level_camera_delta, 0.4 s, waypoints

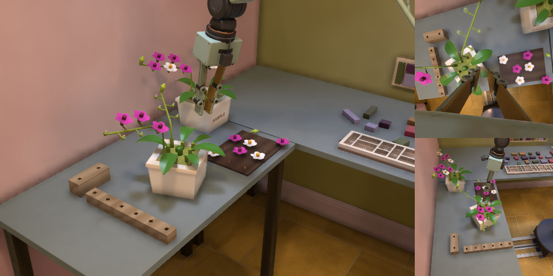R -5 674 1422, -19 98 5, 81 13 57, 25. Camera 921, 0 49 87, 100 -1 0

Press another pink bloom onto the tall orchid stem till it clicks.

R585607575497499485500
